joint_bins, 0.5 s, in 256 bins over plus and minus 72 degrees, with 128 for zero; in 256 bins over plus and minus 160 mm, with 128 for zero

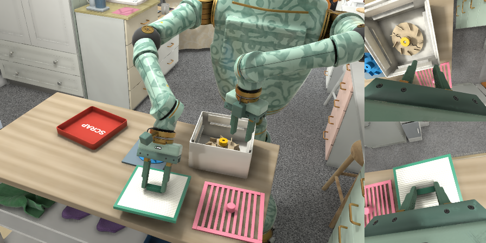R joints 90 24 -103 64 -128 57 34, 688 -156 64, 51 3 -86, 7 -100 1, 44. L joints 110 10 -109 87 -103 88 -156, 477 31 146, 1 0 -100, 40 92 0, 41. Torso joints 312. Base. Camera 1261 98 693, -79 -25 -56, -32 95 3

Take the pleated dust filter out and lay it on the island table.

122 125 129 122 128 122 128 90 125 116 129 136 126 123 122 95 128 128 128 128
